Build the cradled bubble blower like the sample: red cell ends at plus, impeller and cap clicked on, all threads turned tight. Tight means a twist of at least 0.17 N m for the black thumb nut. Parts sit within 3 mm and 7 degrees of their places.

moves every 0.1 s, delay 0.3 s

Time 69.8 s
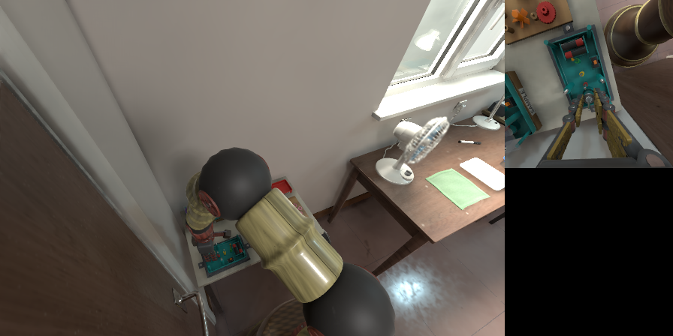C547 R459724338500600500514500401021e497564302

R501507499
R501507500
R501508499
R501505499
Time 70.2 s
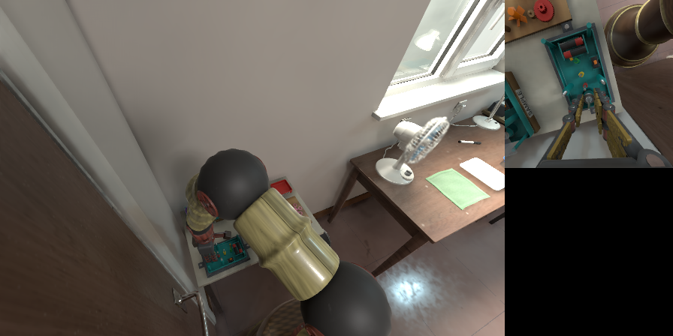C547 R460727337500600500514500401021e496565303

hold
hold
R502500499500500500510
hold
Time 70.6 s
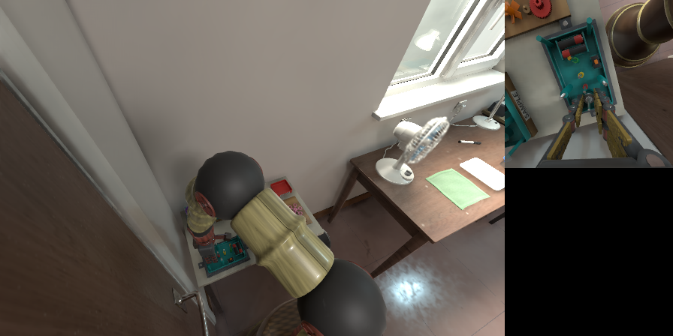C547 R459730337500600500514500401021e494567304

hold
hold
R501499499
hold
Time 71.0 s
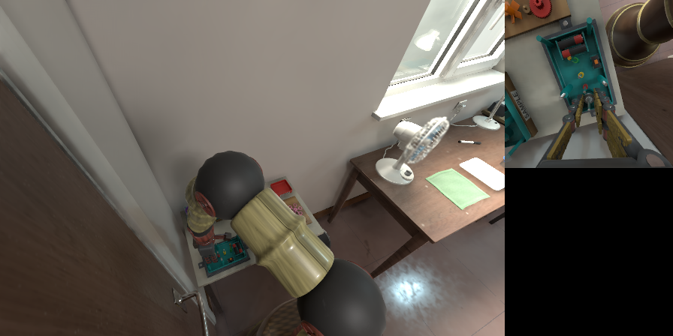C547 R460730338500600500514500401025e494568304

hold
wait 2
R501486500
R502471500
R505456502500501501500
